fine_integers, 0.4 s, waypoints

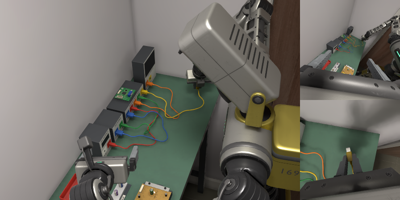R 263 -527 68, 13 -40 -91, -95 -31 0, 15. L 379 185 400, 15 -89 -43, -98 -20 8, 110. Base. Camera 102 704 1071, 23 -72 -66, -97 -26 -6
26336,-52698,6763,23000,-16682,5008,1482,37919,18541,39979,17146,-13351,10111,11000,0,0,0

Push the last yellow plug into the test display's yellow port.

34190,-54543,7723,26693,-11566,5921,0,37923,18544,39979,17147,-13351,10110,11000,8,1,3
